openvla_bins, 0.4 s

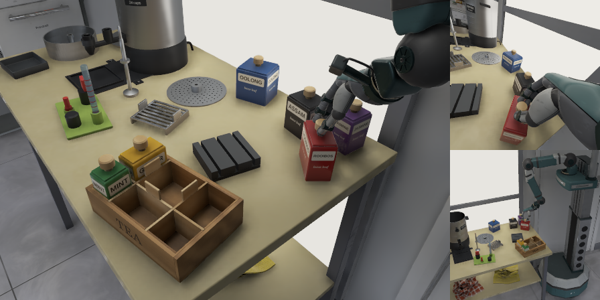R 176 -49 656, -38 68 63, 20 -61 77, 17, tips 14 28 124, 24 59 125, 6 61 125. Camera 473, -1 -79 -62

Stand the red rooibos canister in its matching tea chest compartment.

128 123 123 126 126 112 5 128 128 128 128 128 128 128 128 128
